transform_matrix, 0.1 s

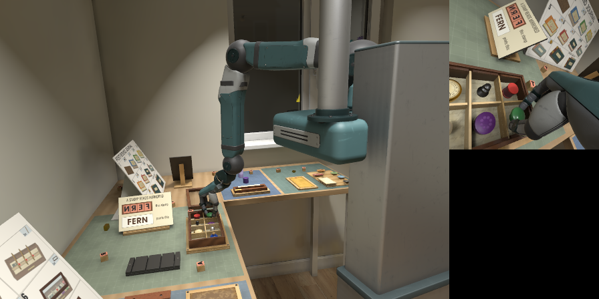R 465 296 41, 1 -1 -100, 81 58 0, 11, tips 16 28 124, 16 65 125, 7 44 66. Base. Camera -488 528 503, 93 -30 -21, -32 -95 -5
matrix: -0.581 0.814 0.007 0.465 0.814 0.581 -0.012 0.296 -0.014 -0.002 -1.000 0.041; gripper: 0.011; thumb: 0.016 0.028 0.124; index: 0.016 0.065 0.125; middle: 0.007 0.044 0.066
base: 0.000 0.000 0.000

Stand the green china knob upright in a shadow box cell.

matrix: -0.579 0.815 0.010 0.466 0.815 0.580 -0.013 0.296 -0.016 0.001 -1.000 0.037; gripper: 0.000; thumb: 0.017 0.035 0.123; index: 0.016 0.059 0.124
